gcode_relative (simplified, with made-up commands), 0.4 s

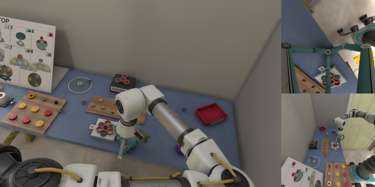R 404 -277 783, 0 0 -100, -49 87 0, 14, tips 0 -12 166, 12 7 167, -13 7 167. Base. Camera -39 -403 1573, 70 15 -70, 28 -96 8

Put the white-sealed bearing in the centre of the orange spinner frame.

G91 G1 X11.2 Y20.8 Z22.5 A-0.4 B-5.7 C-0.4 S0.0
M100 (thumb) 0.0 2.3 -1.2
M100 (index) -2.5 -1.3 -1.6
M100 (middle) 2.3 -0.6 -0.9
